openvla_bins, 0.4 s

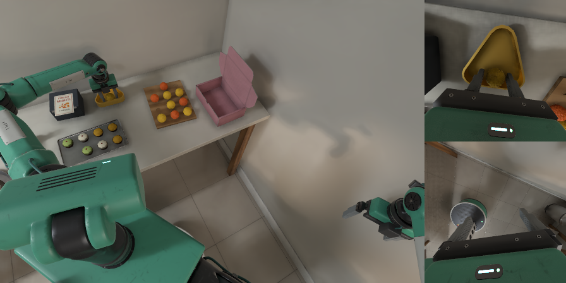R 445 241 674, -9 51 86, 86 47 -19, 110. L -502 -217 1150, -8 50 86, 91 -32 27, 51. Base. Camera 1785, 9 -51 -86

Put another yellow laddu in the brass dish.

128 128 128 128 128 128 255 156 111 101 128 128 128 119 128 128 128
